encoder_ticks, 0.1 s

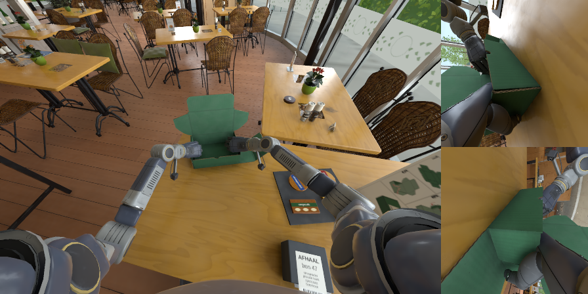R joints 44 48 -84 70 86 -33 -106, 609 -105 26, 71 5 -71, -8 100 0, 34, tips 15 19 124, 21 68 125, 3 68 125, -13 68 122, -27 71 109. L joints 38 28 -57 81 43 -53 -84, 576 115 22, 60 14 -79, -13 99 8, 3, tips 15 -37 123, 18 -55 123, 5 -55 125, -12 -55 120, -28 -54 109. Torso joints 582. Base. Head -3 52. Camera 105 -5 657, 62 -3 -78, -5 -100 0
2550,2589,1090,2844,3022,1669,843,34,15,19,124,21,68,125,3,68,125,-13,68,122,-27,71,109,2479,2361,1396,2971,2539,1449,1096,3,15,-37,123,18,-55,123,5,-55,125,-12,-55,120,-28,-54,109,582,0,0,2048,2015,2635

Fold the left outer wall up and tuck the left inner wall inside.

2557,2599,1090,2867,3006,1663,869,30,15,25,124,21,70,125,4,69,125,-13,70,121,-28,70,110,2492,2336,1387,2959,2547,1489,1046,0,21,-75,101,19,-39,115,5,-41,118,-12,-53,119,-27,-52,109,581,0,0,2048,2016,2634
